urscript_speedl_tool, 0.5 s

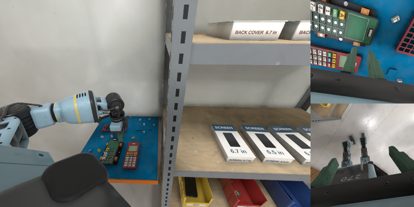R 224 189 -37, 0 100 -1, 78 0 -63, 110. L -175 487 462, 0 100 0, -1 0 100, 23. Base. Head 39 32. Camera 547, 0 52 85, 100 0 0

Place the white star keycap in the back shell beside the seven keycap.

speedl(in_tool([0.000, 0.000, 0.000, 0.00, 0.00, 0.00]), a=5) # right
rq_move(0) # right
speedl(in_tool([-0.132, 0.211, 0.009, 0.00, -0.01, -0.09]), a=5) # left
rq_move(201) # left
set_base([0.000, 0.000, 0.000])
set_head([0.00, 0.00])
